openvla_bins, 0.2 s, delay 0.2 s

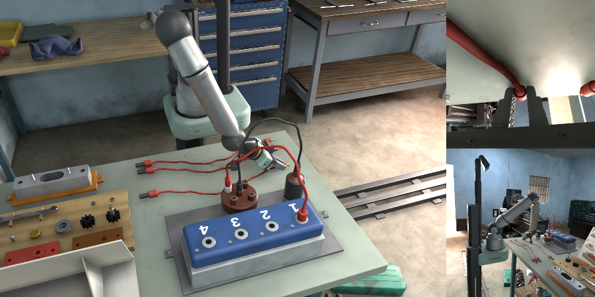R 196 55 1239, 74 38 56, -28 -59 76, 15. Base. Camera 819, -1 -79 -61

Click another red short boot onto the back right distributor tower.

124 113 113 113 117 121 1 128 128 128
